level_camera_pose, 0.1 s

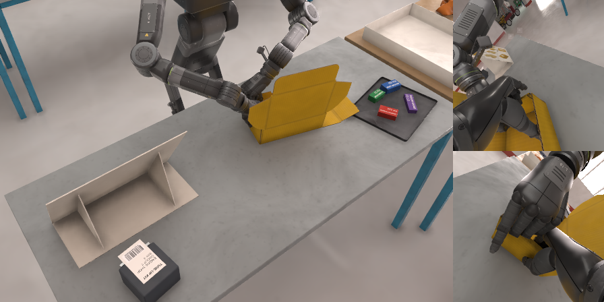R 106 1079 1149, 3 100 1, 88 -4 47, 3, tips 15 38 123, 17 56 124, 2 55 122, -12 55 119, -27 55 109. L 91 1053 1225, -6 99 -8, 88 9 47, 70, tips 15 12 123, 16 -102 125, 6 -44 71, -10 -40 66, -21 -39 59. Base. Camera 1117, 1 73 68, 100 -1 0
R527770537503600501588496547003t500500500i500500500m500500500r500500500l500500500 L523763556494599492588509547070t500500500i500500500m500500500r500500500l500500500 B500500500

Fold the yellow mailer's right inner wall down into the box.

R526771537503600501588496547000t506531484i504481491m503488493r501499499l500501500 L525769558495600493588507548070t501500500i500497499m500501503
